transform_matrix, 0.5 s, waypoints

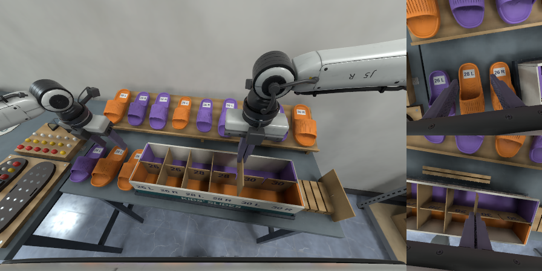R 384 -115 166, 0 0 -100, -15 -99 0, 2. L 488 348 88, 17 -3 -99, -15 -99 0, 77. Base. Head 0 50. Camera 147 0 551, 64 0 -77, 0 -100 0
right matrix: 0.989 -0.145 -0.003 0.384 -0.145 -0.989 -0.002 -0.115 -0.003 0.002 -1.000 0.166; gripper: 0.002
left matrix: 0.974 -0.149 0.170 0.488 -0.146 -0.989 -0.028 0.348 0.172 0.002 -0.985 0.088; gripper: 0.077
base: 0.000 0.000 0.000
head: 0.001 0.873

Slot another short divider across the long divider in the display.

right matrix: 0.989 -0.145 -0.002 0.384 -0.145 -0.989 -0.001 -0.115 -0.002 0.001 -1.000 0.090; gripper: 0.000
head: 0.002 0.873
